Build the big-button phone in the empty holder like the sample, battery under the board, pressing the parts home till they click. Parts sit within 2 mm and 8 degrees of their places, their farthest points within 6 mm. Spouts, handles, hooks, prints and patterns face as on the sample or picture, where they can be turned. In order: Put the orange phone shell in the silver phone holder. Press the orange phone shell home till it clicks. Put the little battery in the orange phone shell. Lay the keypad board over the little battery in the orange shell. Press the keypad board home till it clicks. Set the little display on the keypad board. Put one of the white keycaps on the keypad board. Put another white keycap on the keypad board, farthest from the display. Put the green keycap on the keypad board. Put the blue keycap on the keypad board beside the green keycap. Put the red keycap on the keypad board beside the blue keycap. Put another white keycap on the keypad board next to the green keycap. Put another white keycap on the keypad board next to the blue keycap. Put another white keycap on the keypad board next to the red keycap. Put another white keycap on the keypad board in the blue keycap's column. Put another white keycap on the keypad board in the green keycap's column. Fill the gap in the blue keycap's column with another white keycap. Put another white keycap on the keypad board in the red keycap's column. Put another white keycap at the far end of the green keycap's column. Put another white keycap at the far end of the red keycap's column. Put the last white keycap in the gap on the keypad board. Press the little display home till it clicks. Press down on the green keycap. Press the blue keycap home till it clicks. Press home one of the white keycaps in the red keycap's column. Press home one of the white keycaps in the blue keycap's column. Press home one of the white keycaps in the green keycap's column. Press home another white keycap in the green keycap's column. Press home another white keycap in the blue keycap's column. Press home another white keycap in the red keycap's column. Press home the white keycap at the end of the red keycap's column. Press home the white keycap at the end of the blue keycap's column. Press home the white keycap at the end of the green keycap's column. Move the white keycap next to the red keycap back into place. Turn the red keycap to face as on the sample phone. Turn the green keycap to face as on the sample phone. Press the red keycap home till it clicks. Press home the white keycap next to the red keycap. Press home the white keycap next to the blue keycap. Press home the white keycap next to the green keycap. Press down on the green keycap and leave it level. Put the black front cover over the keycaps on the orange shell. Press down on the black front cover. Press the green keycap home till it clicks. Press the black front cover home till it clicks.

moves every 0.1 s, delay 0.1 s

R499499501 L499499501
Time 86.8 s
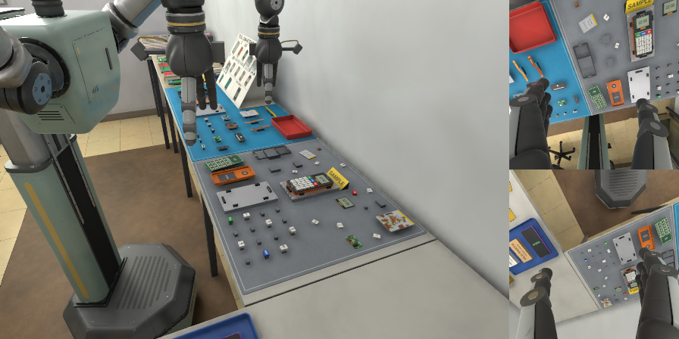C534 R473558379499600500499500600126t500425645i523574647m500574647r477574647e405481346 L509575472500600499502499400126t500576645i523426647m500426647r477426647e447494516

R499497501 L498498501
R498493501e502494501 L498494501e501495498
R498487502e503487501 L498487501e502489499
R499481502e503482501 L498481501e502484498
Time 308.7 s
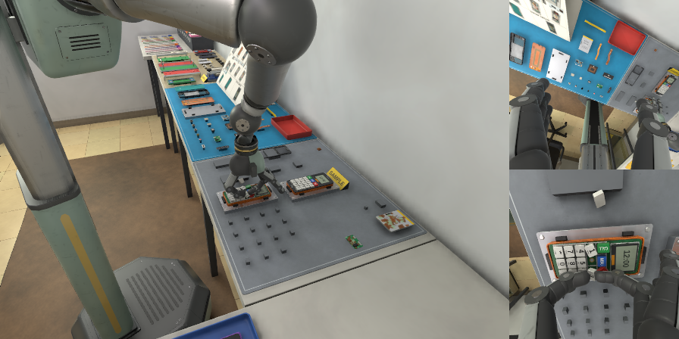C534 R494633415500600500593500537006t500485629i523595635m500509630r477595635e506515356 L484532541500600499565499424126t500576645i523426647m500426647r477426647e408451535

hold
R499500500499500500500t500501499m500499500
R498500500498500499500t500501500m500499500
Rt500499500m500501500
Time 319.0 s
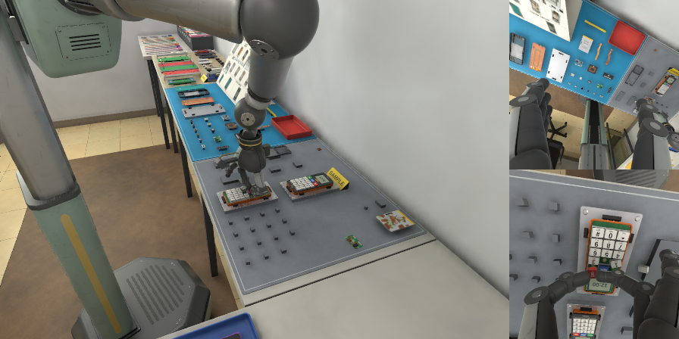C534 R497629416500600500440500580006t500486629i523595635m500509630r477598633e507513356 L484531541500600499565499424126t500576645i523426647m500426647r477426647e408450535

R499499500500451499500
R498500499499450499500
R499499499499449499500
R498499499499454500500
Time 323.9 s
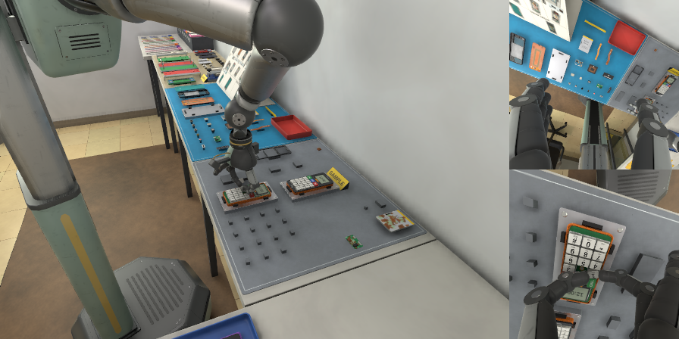C534 R490633423500600500434500576011t500484629i523603629m500513632r477600632e511517365 L484532541500600499565499424126t500576645i523426647m500426647r477426647e408450535

Rt500500499i500497503m500498498r500501499
Rt500500499i500495504r500499500
R499500500i500496503
Rr500501499
Ri500497502r500502498
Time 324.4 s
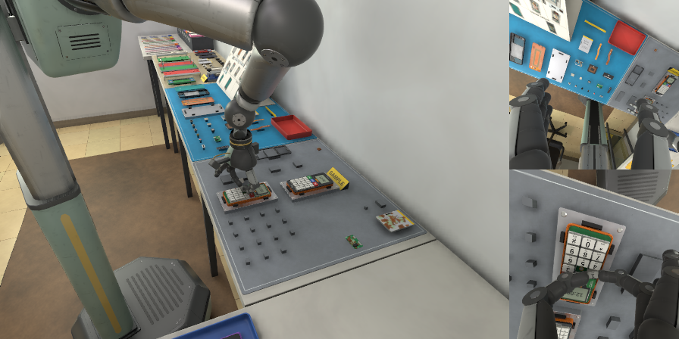C534 R490633423500600500434500575012t500484628i523597633m500513631r477595635e511518365 L484532541500600499565499424126t500576645i523426647m500426647r477426647e408450535

hold
hold
hold
hold
hold
hold
hold
hold
hold
hold
hold
hold
hold
Rt500500501
hold
hold
Rm500497498
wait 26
R499497500
R499494500500501500500
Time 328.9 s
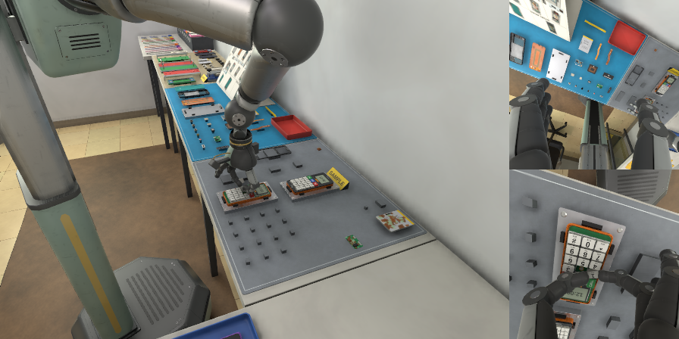C534 R490633423500600500434500575012t500484628i523595635m500513631r477594637e511518365 L484532541500600499565499424126t500576645i523426647m500426647r477426647e408450535

R498491500500505500500t500501500m500498500
R498490500500511500500
R498494500500517500500t500503500i500507494m500499501r500509492
R499498500500521500500t500505500m500496501
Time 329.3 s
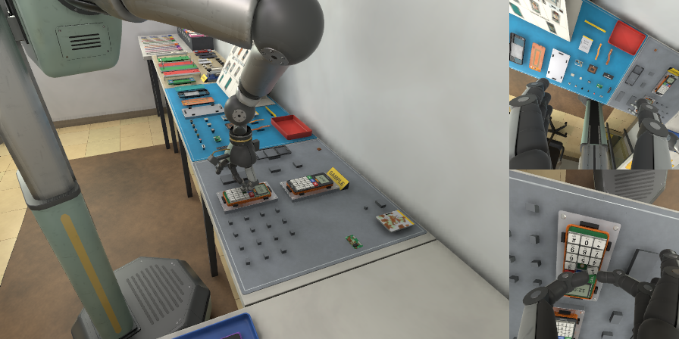C534 R490630423500600500441500581009t500484629i523595635m500510630r477594637e510516364 L484532541500600499565499424126t500576645i523426647m500426647r477426647e408450535

R499501501500517500500t500505500r500508493
R499502500500510500500t500505500i500503498m500495500
R499501500500504500500t500504500
Rt500504500
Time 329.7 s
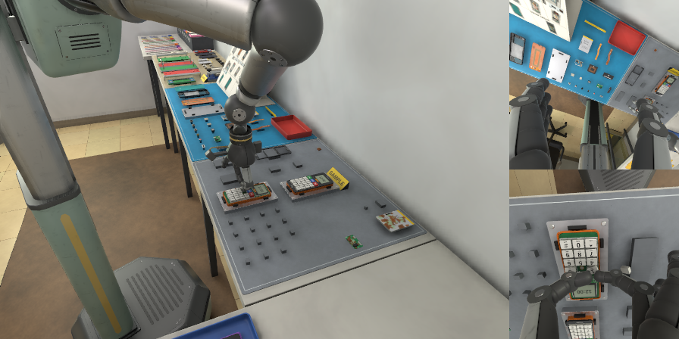C534 R490630423500600500462500592000t500489629i523602629m500507631r477598633e510517363 L484531541500600499565499424126t500576645i523426647m500426647r477426647e408450535

Rt500502500m500499500
Rt500501499i500497502m500497499r500503498
R498499500500500499500i500497503r500503497
R498499500500499499500t500498499i500498501m500500499r500502498
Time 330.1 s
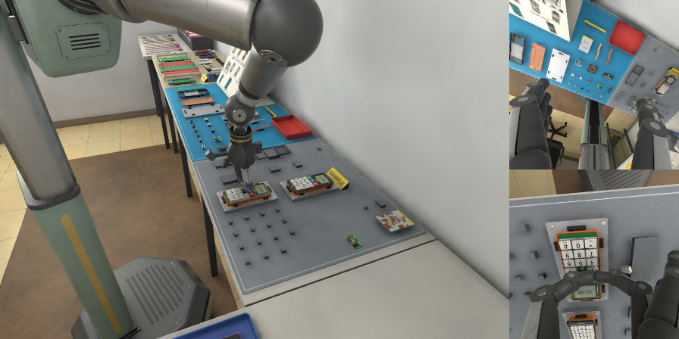C534 R490630423500600500463500593000t500491629i523601630m500506631r477600632e510517363 L484532541500600499565499424126t500576645i523426647m500426647r477426647e408450535

R499499500500497498500t500494500i500501499m500507500r500502498
R499500500499493498500t500491501i500501499m500512500
R499500501497491499500t500492500i500504496
R499500501497492500500i500504496r500501499
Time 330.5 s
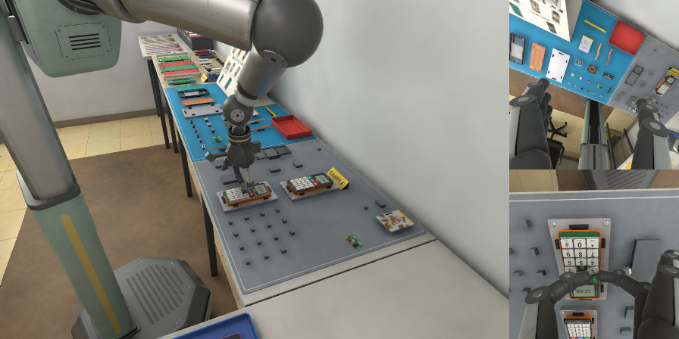C534 R490631423502600499456502590011t500485630i523599632m500513631r477602630e510517364 L484531541500600499565499424126t500576645i523426647m500426647r477426647e408450535

R499500501499495500500i500504496
Re502497505
Ri500504496
R499499500500500500500
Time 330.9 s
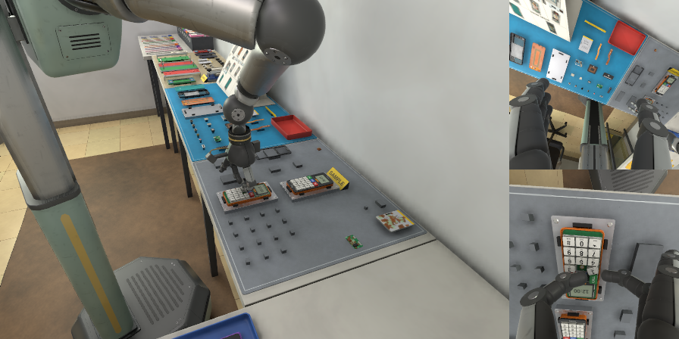C534 R491631423502600497451503587018t500481629i523599632m500517631r477603629e511517367 L484532541500600499565499424126t500576645i523426647m500426647r477426647e408450535

hold
hold
R498502500
R498506500500499500500
R499506500i500504496
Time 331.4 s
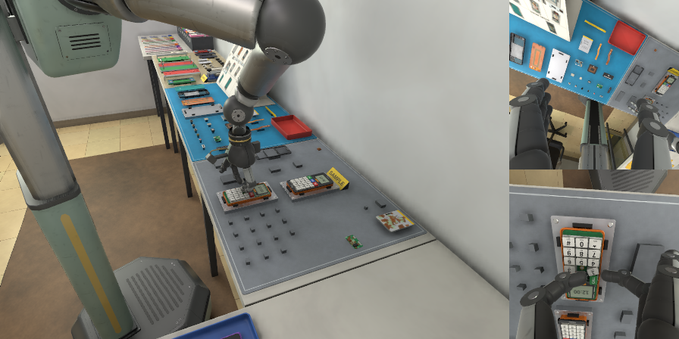C534 R490632423502600497451503587019t500481629i523599632m500517631r477603629e512517367 L484532541500600499565499424126t500576645i523426647m500426647r477426647e408450535

R499504500
hold
Ri500504496
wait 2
Rt500503501i500504496m500496500
Rt500504501m500495500
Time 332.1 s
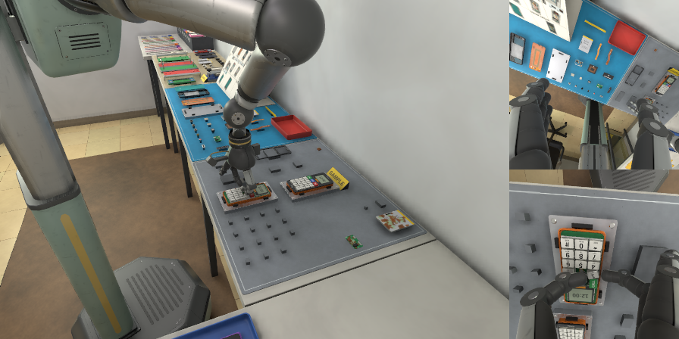C534 R490633423502600497450503587019t500481628i523598633m500517631r477603629e512518368 L484532541500600499565499424126t500576645i523426647m500426647r477426647e408450535

Rm500495500
Rt500504501m500494500
Rt500499500m500499499
Rt500500499i500503497m500498498r500498502
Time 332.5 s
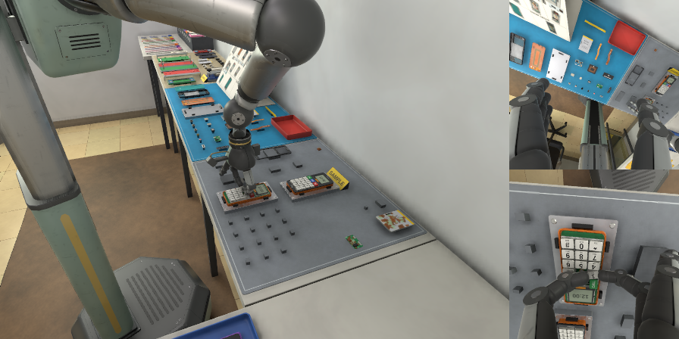C534 R490633423502600497450503587011t500484629i523598633m500513631r477603629e512518368 L484532541500600499565499424126t500576645i523426647m500426647r477426647e408450535

Ri500502498r500496504
Ri500501499r500495504
hold
hold
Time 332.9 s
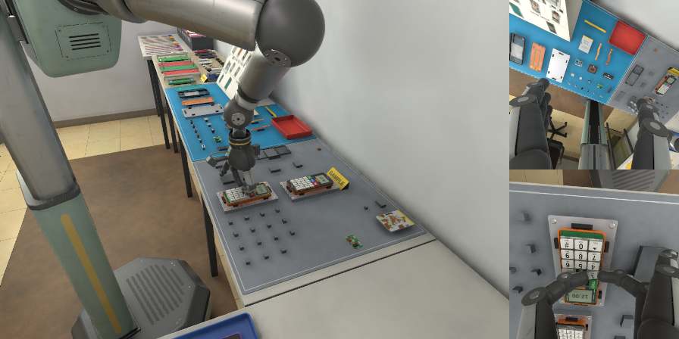C534 R490634423502600497450503587012t500483628i523596634m500512630r477599632e512518368 L484532541500600499565499424126t500576645i523426647m500426647r477426647e408450535

R499499500500505500500r500498502
R499499500500509500500
R499499500500510500500
R498499500500510500500m500499500r500499500
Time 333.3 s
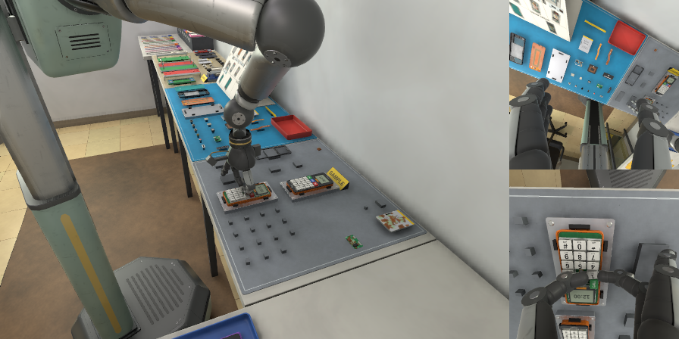C534 R490634423501600497456503590012t500483628i523596635m500512630r477597634e512518368 L484532541500600499565499424126t500576645i523426647m500426647r477426647e408450535

Rr500502499
Rt500501500i500502498m500499500r500501499
Rr500499501
hold
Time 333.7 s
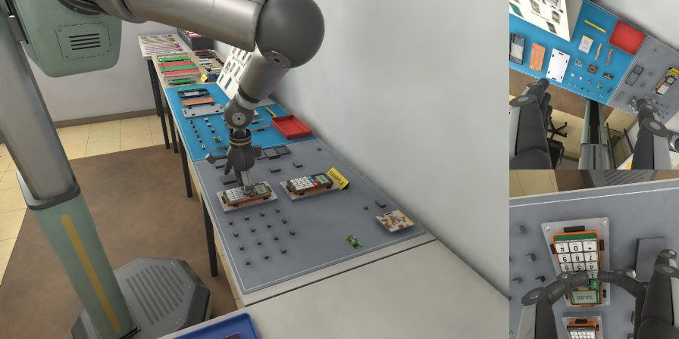C534 R490633423501600497464503593011t500483628i523595635m500512630r477597634e512519368 L484532541500600499565499424126t500576645i523426647m500426647r477426647e408450535

R499500500r500499501
R499500500500501499500i500502499r500501499
Rt500499500i500501499m500501500
R498499500500500499500
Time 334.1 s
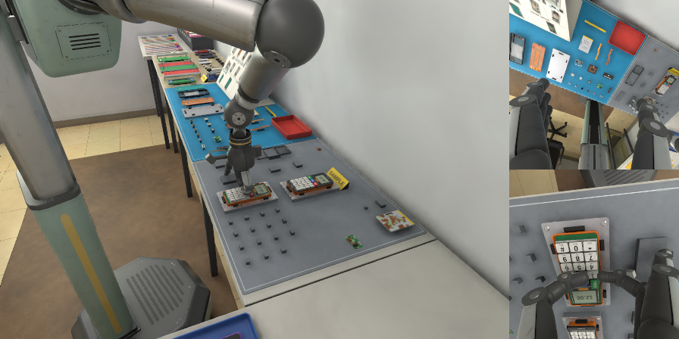C534 R490634423502600497465503593011t500483628i523593637m500512630r477595635e512519368 L484531541500600499565499424126t500576645i523426647m500426647r477426647e408450535

R499499500t500498500m500502500
R499495500t500498500i500499501m500502500
R500492501500499500500t500499500i500504497m500503500r500503497
R504492503500496501500t500500501i500506495r500505496
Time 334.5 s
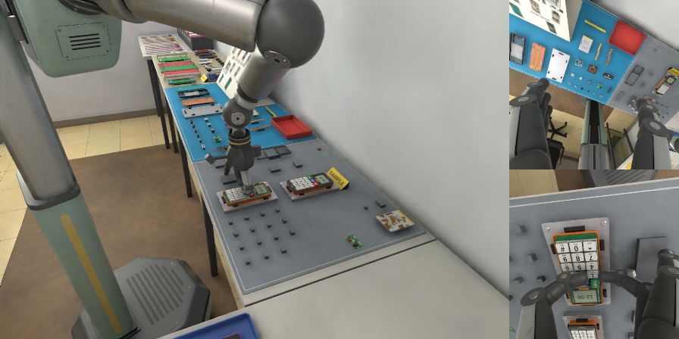C534 R490633423502600497465504593014t500482628i523594636m500513630r477596634e512518367 L484532541500600499565499424126t500576645i523426647m500426647r477426647e408450535

R507494505500494501500i500506495r500505496
R507496505500495500500i500504497
R505498504500496500500t500501500i500504497
R502499502i500503497r500501499
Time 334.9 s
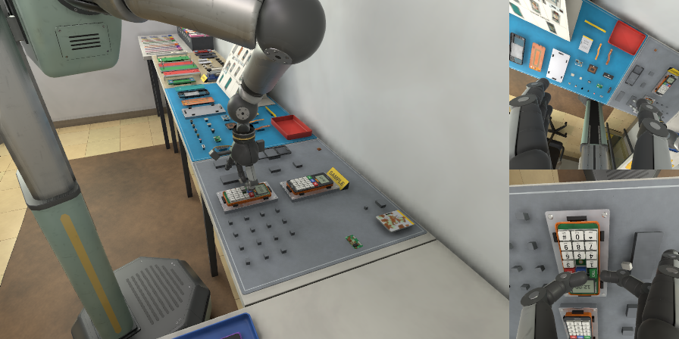C534 R493631425502600497458503591016t500482629i523599632m500516630r477601630e512517367 L484532541500600499565499424126t500576645i523426647m500426647r477426647e408450535

hold
Ri500503497
hold
R499500500i500503497
R499503500500501500500
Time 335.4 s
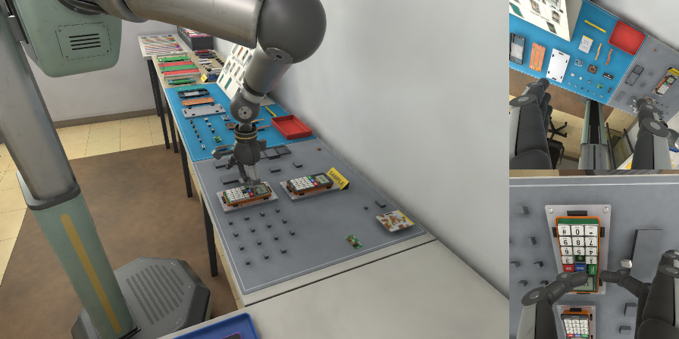C534 R494630425501600497457503590016t500482629i523599632m500516630r477602629e512517368 L484531541500600499565499424126t500576645i523426647m500426647r477426647e408450535

R499506500500503500500
R499506500i500503498
R499504500
Ri500504496
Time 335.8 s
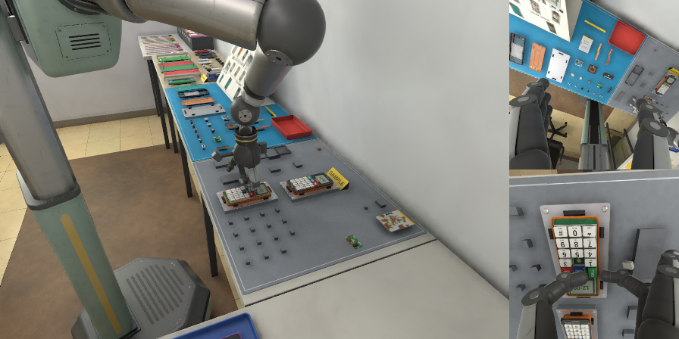C534 R494633425501600497459503591016t500482629i523599632m500516630r477602629e512518368 L484532541500600499565499424126t500576645i523426647m500426647r477426647e408450535

R498500500i500502498
hold
hold
Rt500503501m500497500
Rt500504501m500495500
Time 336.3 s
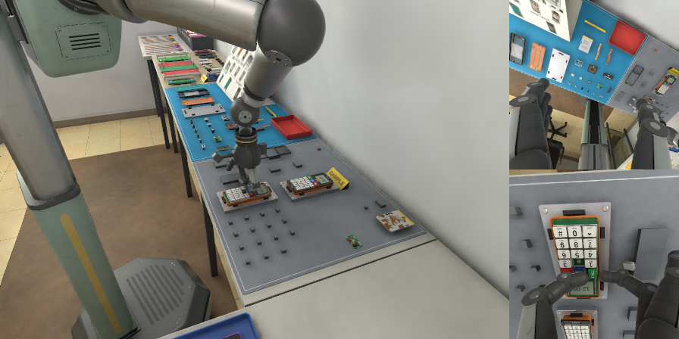C534 R494633425501600497459503591015t500483628i523602629m500516630r477602629e512518369 L484532541500600499565499424126t500576645i523426647m500426647r477426647e408450535

hold
Rt500504500m500495500
Rm500495500
Rt500503500m500495500
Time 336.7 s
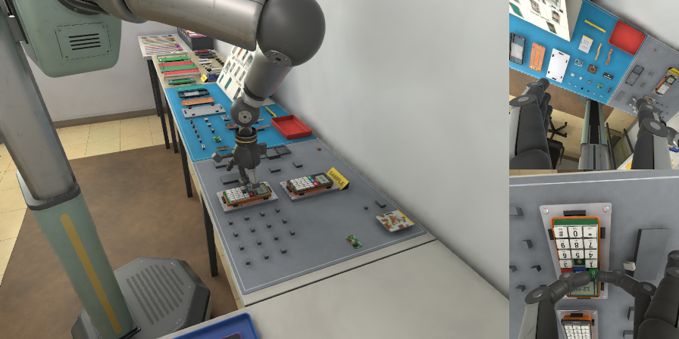C534 R494633425501600497459503591007t500486629i523602629m500510631r477602629e512518368 L484532541500600499565499424126t500576645i523426647m500426647r477426647e408450535

Rt500500499i500499501m500498499r500499501
Rt500500499i500497503r500496503
Ri500495504r500495504
Ri500496503m500499499r500495504
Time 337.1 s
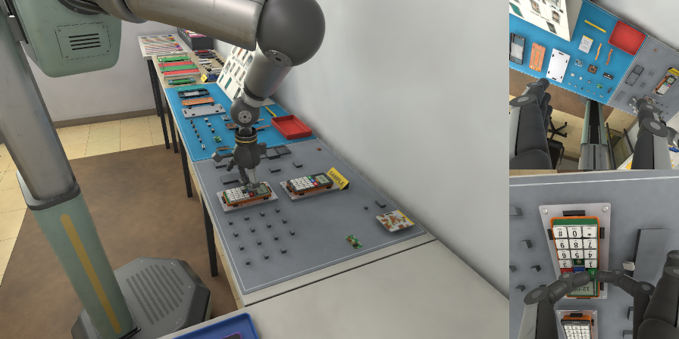C534 R494633425501600497459503591007t500485628i523601631m500509631r477600631e512518368 L484532541500600499565499424126t500576645i523426647m500426647r477426647e408450535

hold
Ri500498502r500497502
hold
R499499500
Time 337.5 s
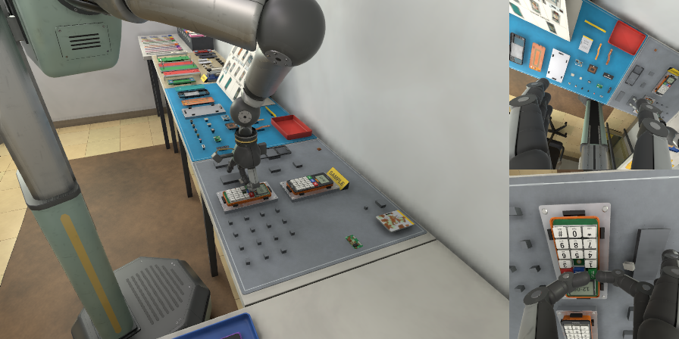C534 R494633425501600497459503591007t500485628i523597634m500510630r477595635e512518369 L484532541500600499565499424126t500576645i523426647m500426647r477426647e408450535

R499496500t500501500i500501499
R498492500501495500500
R498489500501488500500
R498490499500477500500i500499500m500498499
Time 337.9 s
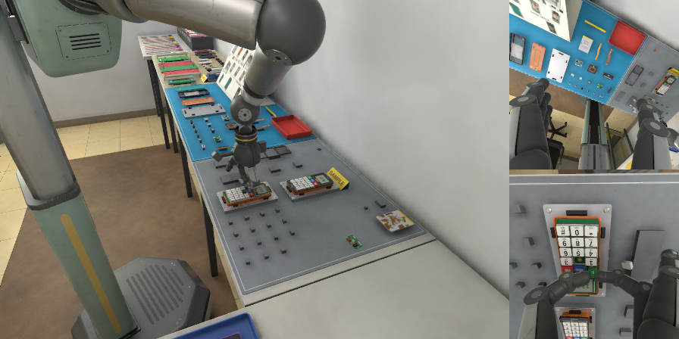C534 R494631425501600498454502589007t500485628i523597634m500510630r477595635e512518367 L484532541500600499565499424126t500576645i523426647m500426647r477426647e408450535

R498494499500465500500i500498501
R498498499500458500500i500498502e501496500
R498499499500453500500
R498499499500452500500t500502500
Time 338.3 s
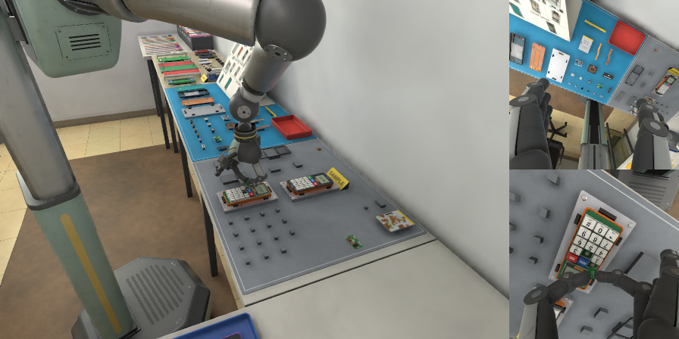C534 R494629424501600499414502552007t500485628i523596634m500509630r477595635e511516366 L484532541500600499565499424126t500576645i523426647m500426647r477426647e408450535

R498499499500452500500i500502499e501495500
R498500499500455501500
R498501499500461501500
R498502499500471500500
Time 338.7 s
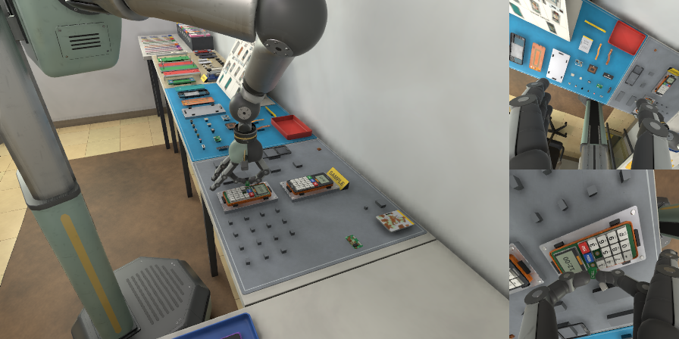C534 R493629424500600500401500485006t500486629i523596635m500509630r477595635e511514365 L484531541500600499565499424126t500576645i523426647m500426647r477426647e408450535

R499502499500483499500
R499502500500493500500
R499500500500498500500
hold
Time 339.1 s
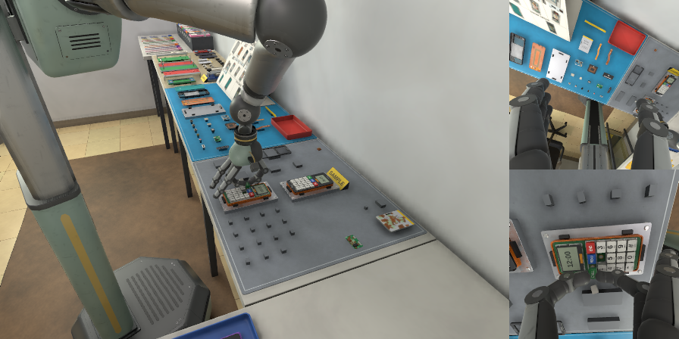C534 R493631424500600500407500463006t500486629i523596635m500509630r477595635e511514365 L484532541500600499565499424126t500576645i523426647m500426647r477426647e408450535

hold
hold
R498502500
R498505500
R498505500
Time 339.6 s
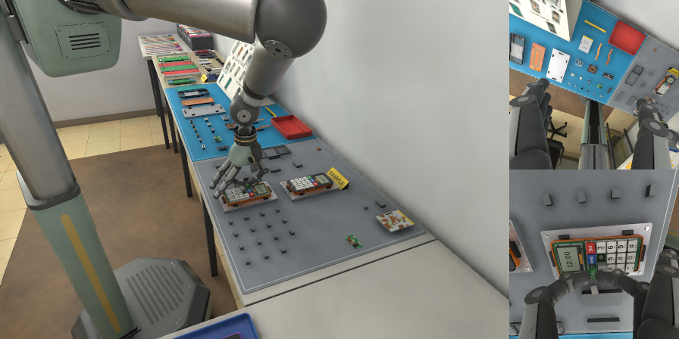C534 R493631424500600500407500463006t500486629i523596635m500509630r477595635e511515365 L484532541500600499565499424126t500576645i523426647m500426647r477426647e408450535

R499503500
R499501500
Rt500502498m500499500
hold
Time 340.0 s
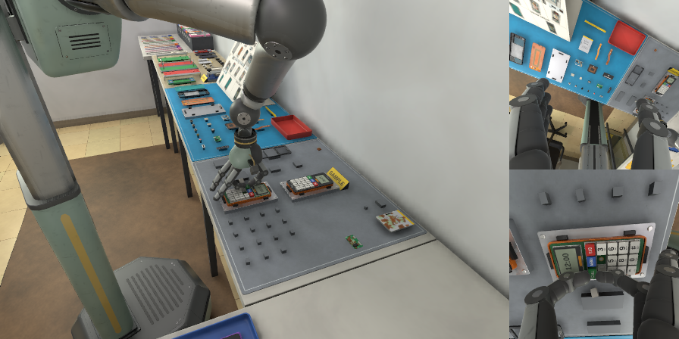C534 R493633424500600500407500463006t500486629i523596635m500509630r477595635e512515366 L484531541500600499565499424126t500576645i523426647m500426647r477426647e408450535

hold
R499500500499500500500t500501499i500501499
R498500500498500499500t500500501i500501500m500499500
Rt500499501m500501500
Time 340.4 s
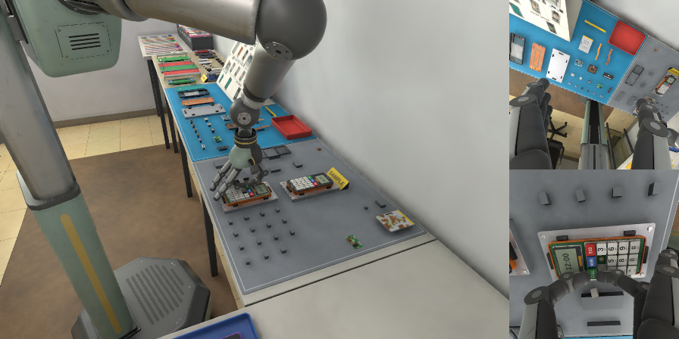C534 R493633424500600499407500463006t500486629i523596635m500510630r477595635e512515367 L484532541500600499565499424126t500576645i523426647m500426647r477426647e408450535

R498500500500500500500t500499500i500501500
R499497500t500498500i500500501m500502500
R498494501500499500500i500500501m500503501
R496494505495496499500t500495500i500502498m500507501r500503498
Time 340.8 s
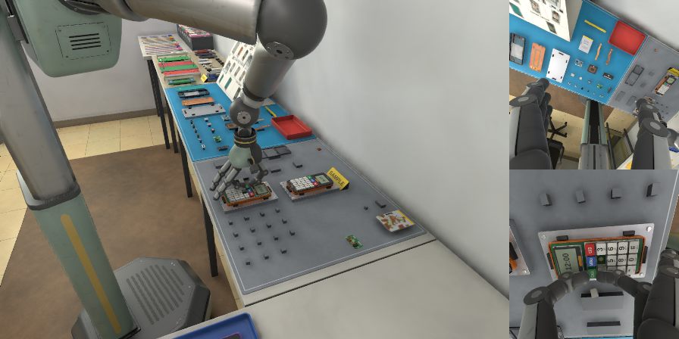C534 R493632424500600499407500463009t500484629i523596635m500510630r477595635e512515367 L484532541500600499565499424126t500576645i523426647m500426647r477426647e408450535

R494496510489493497500t500497500i500504496r500505496
R492498516484490494500i500504496r500506496
R490499520480487492500i500507494r500505496
R489500521479486490500i500506495
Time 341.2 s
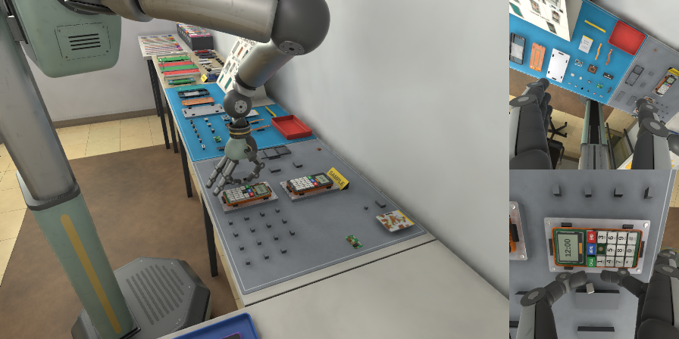C534 R491631428508598482413498452018t500481629i523596635m500516631r477601631e517518385 L484532540500600499565499424126t500576645i523426647m500426647r477426647e408450535

R488501520479486490500i500506495e487514603
R488503517481487490500r500502498e476504602
R490505515483488489500r500502498e464499597
R491506515485488489500e455502585
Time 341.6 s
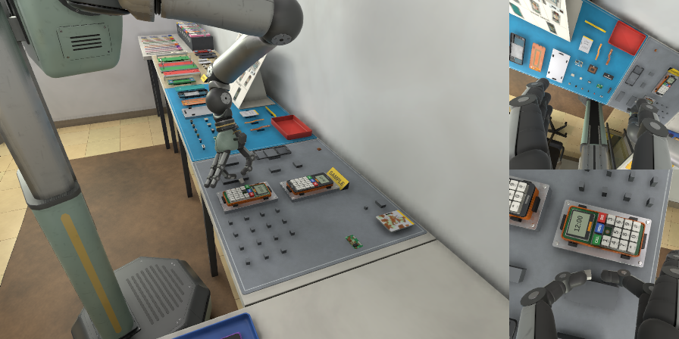C534 R488632436528586458424494436019t500481629i523602630m500517631r477599632e512523429 L484532541500600499565499424126t500576645i523426647m500426647r477426647e408450535

R493505512489491492500e463504556
R496504506495495496500e479504527
R498503501r500503498
R499502499500500500500
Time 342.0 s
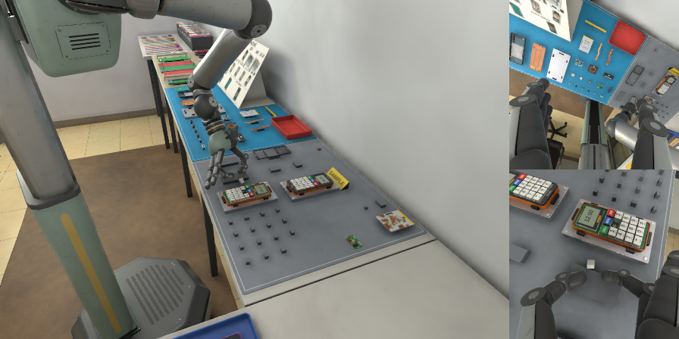C534 R486634440542576451430492429019t500481629i523603629m500517631r477598633e498524454 L483532541500600499565499424126t500576645i523426647m500426647r477426647e408450535

Rr500504496
Rr500503497
hold
hold
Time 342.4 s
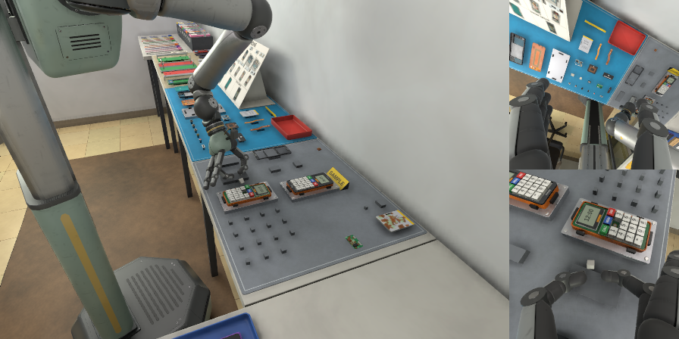C534 R486634440542577451430492429019t500481629i523603629m500517631r477602630e497524455 L484532541500600499565499424126t500576645i523426647m500426647r477426647e408450535

R503500499499501499500e499498502
R506501497498503499500e498496504
R505502496e498496504
R503504497500501499500e498498503
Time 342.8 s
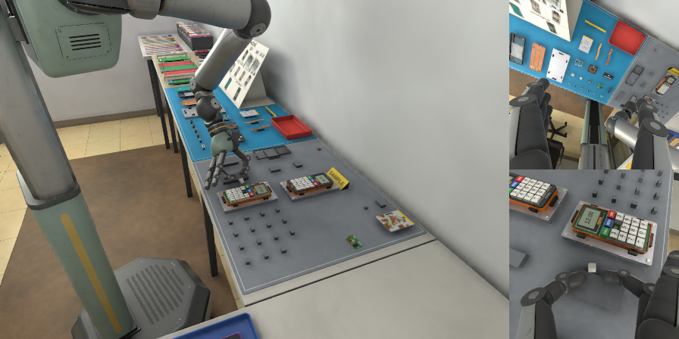C534 R488635439541575448428492431019t500481629i523603629m500517631r477602629e497524455 L484532541500600499565499424126t500576645i523426647m500426647r477426647e408450535

R502504497e498500502
R500503497
hold
hold
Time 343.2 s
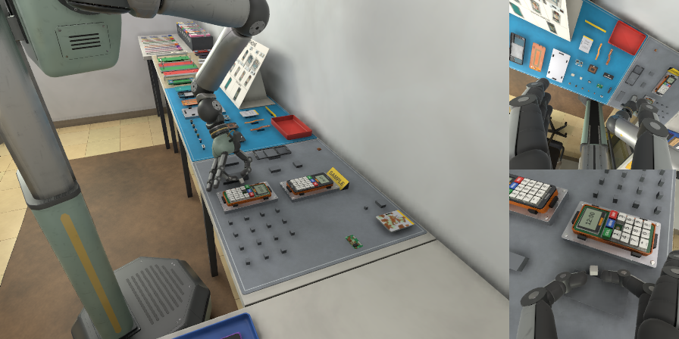C534 R489636439542575449428493431018t500482628i523603629m500517631r477602629e496523456 L483531541500600499565499424126t500576645i523426647m500426647r477426647e408450535

hold
Rt500502501m500496500
Rt500504501m500495500
Rm500495500
Rm500495500
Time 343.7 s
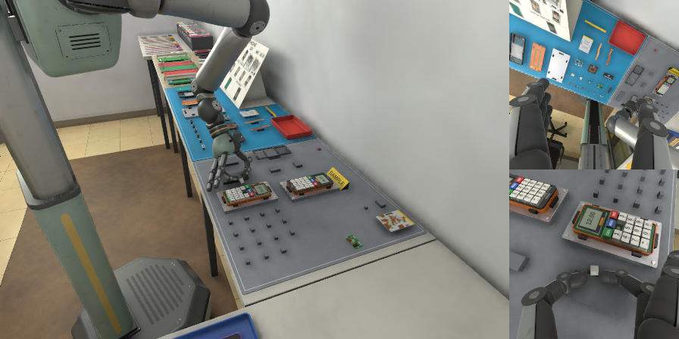C534 R489636439542575449428493431013t500483628i523603629m500513631r477602629e496523456 L484532541500600499565499424126t500576645i523426647m500426647r477426647e408450535

Rt500503501m500495500
Rt500503501m500495500
Rt500504501m500495500
Rm500496500
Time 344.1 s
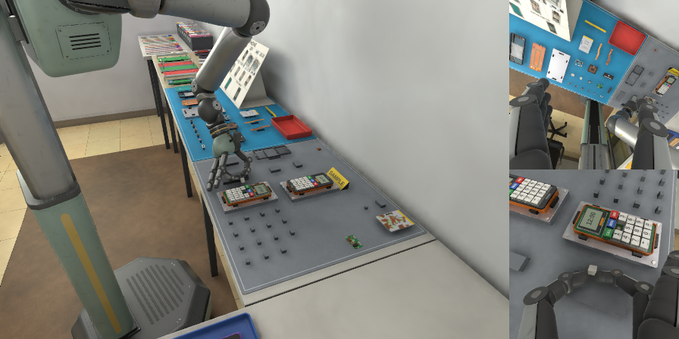C534 R489636439542575449428493431005t500485629i523603629m500508631r477602629e496523456 L484532541500600499565499424126t500576645i523426647m500426647r477426647e408450535

Rt500504500
Rt500505500
hold
Rt500505500
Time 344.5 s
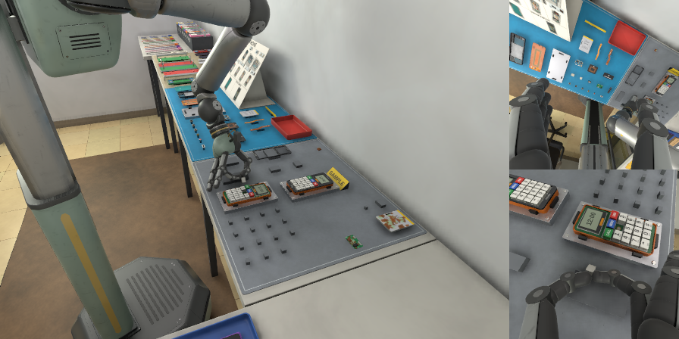C534 R489636439542575449428493431000t500488629i523603629m500505631r477602629e496523456 L484532541500600499565499424126t500576645i523426647m500426647r477426647e408450535

hold
Rt500504501
Rt500504500
R499500498500501501500t500498500m500505499
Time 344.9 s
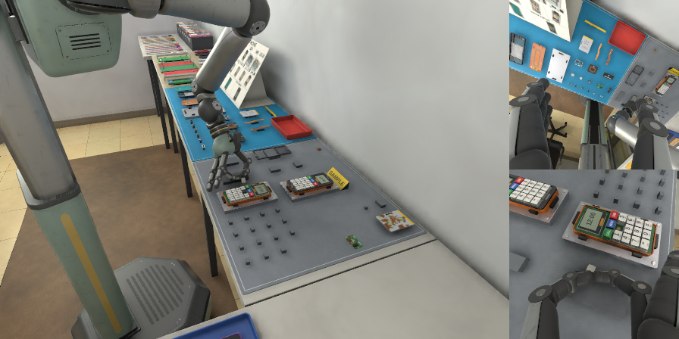C534 R489636439542575449428493431000t500490629i523603629m500505631r477602629e496523456 L484532541500600499565499424126t500576645i523426647m500426647r477426647e408450535

R500496501500503501500t500493500m500509499
R501494504499508501500t500488500m500511499
R501494504500516500500t500492500m500508500
R501496503500519500500t500496500e507496493
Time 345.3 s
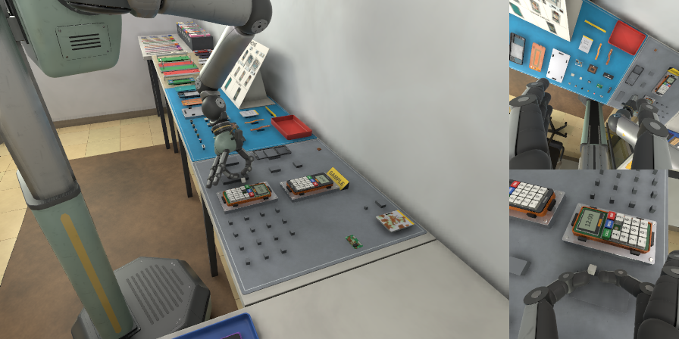C534 R489634440534575444419492441016t500482629i523603629m500516630r477602629e498521454 L484531541500600499565499424126t500576645i523426647m500426647r477426647e408450535

R501498501500517500500e503493499
R500499501500512500500
R499499500500508500500
R499499499
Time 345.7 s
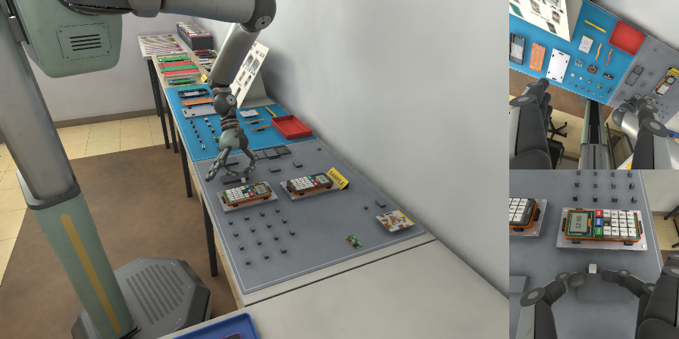C534 R490634440523575438410492457019t500481629i523603629m500517630r477602629e499519454 L484532541500600499565499424126t500576645i523426647m500426647r477426647e408450534

hold
R499499499500500500500
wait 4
R500500499
hold
hold
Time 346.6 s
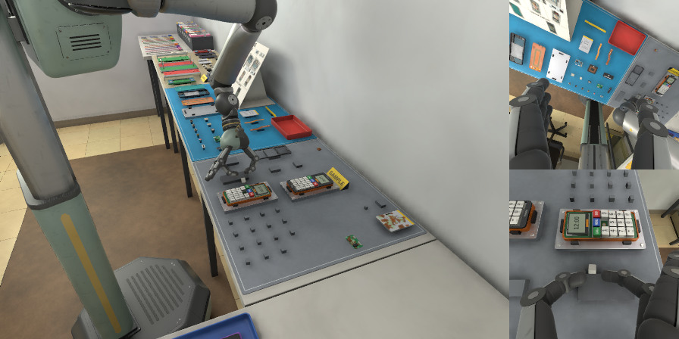C534 R490634440521575438409492459019t500481629i523603629m500517630r477602629e500519453 L484532541500600499565499424126t500576645i523426647m500426647r477426647e408450535

hold
R501499496502503502500
R502499493504504504500e512491486
R502501494503503503500
R501503497
